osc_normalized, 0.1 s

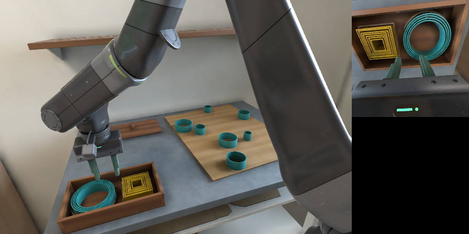R 434 385 70, 6 0 -100, -1 100 0, 41. Base. Camera -43 304 437, 88 -23 -42, -28 -96 -5

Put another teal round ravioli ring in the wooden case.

[0.102, -0.116, -0.004, 0.011, 0.016, 0.001, 0.25, 0.000, 0.000, 0.000]
